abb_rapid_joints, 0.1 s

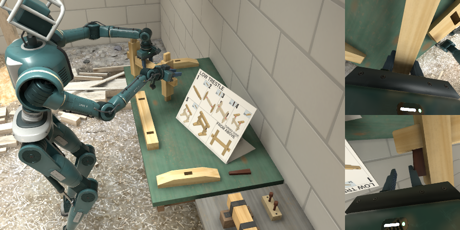R joints 48 -12 -38 59 5 -35 17, 689 124 219, 82 47 -33, -49 87 1, 33. L joints 74 45 -75 68 78 -89 141, 562 341 143, 0 1 -100, -88 -48 0, 36. Torso joints 404. Base. Camera 317 -1494 1220, 17 77 -61, 98 -21 0
T_ROB_R: MoveAbsJ [48.4,-11.5,-37.6,59.3,4.9,-34.9,17.1], vmax, fine, tool0;
T_ROB_R: g_MoveTo 32.9;
T_ROB_L: MoveAbsJ [74.1,44.6,-75.1,67.7,78.0,-89.2,140.7], vmax, fine, tool0;
T_ROB_L: g_MoveTo 35.7;
Set_torso [404.2];
Set_base [0.0,0.0,0.0];

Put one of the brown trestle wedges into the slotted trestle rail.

T_ROB_R: MoveAbsJ [49.5,-10.7,-37.6,59.7,6.9,-35.8,16.1], vmax, fine, tool0;
T_ROB_R: g_MoveTo 33.4;
T_ROB_L: MoveAbsJ [74.0,44.5,-75.1,67.6,78.1,-89.1,140.7], vmax, fine, tool0;
T_ROB_L: g_MoveTo 0.0;
Set_base [0.1,0.0,0.0];
